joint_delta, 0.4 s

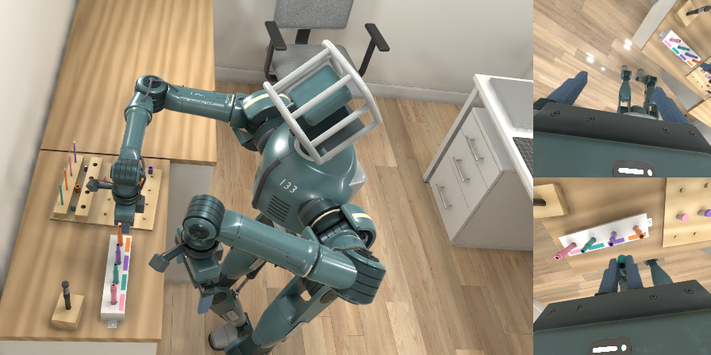R joints 92 31 -90 97 -88 91 -93, 466 -106 186, 0 0 -100, -37 -93 0, 14. L joints 148 39 -125 84 -49 101 -144, 440 254 450, 0 0 -100, 0 -100 0, 110. Torso joints 404. Base. Camera 734 791 1428, -41 -55 -72, -89 42 19

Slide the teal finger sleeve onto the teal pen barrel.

R491357500323492495459486 L501499500501501500501500 B500500500
